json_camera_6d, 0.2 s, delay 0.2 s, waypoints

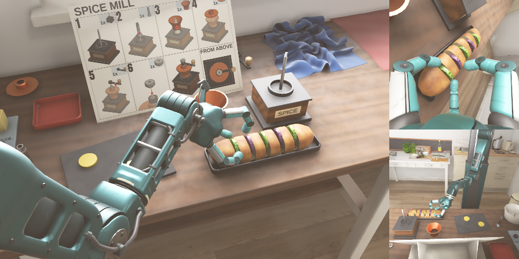R 103 23 856, 75 31 59, 54 24 -81, 53, tips 0 -37 144, 26 15 137, -32 19 145. Base. Camera 681, -3 -71 -70
{"arm": {"position": [0.103, 0.023, 0.856], "rotation": [0.393, -0.919, -0.015, 0.538, 0.243, -0.807], "gripper": 0.053, "thumb": [0.000, -0.037, 0.144], "index": [0.026, 0.015, 0.137], "middle": [-0.032, 0.019, 0.145]}, "base": [0.000, 0.000, 0.000]}

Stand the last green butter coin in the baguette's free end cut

{"arm": {"position": [0.103, 0.020, 0.853], "rotation": [0.393, -0.919, -0.015, 0.537, 0.243, -0.808], "gripper": 0.059, "thumb": [0.000, -0.036, 0.142], "index": [0.032, 0.018, 0.143], "middle": [-0.034, 0.020, 0.147]}, "base": [0.000, 0.000, -0.001]}
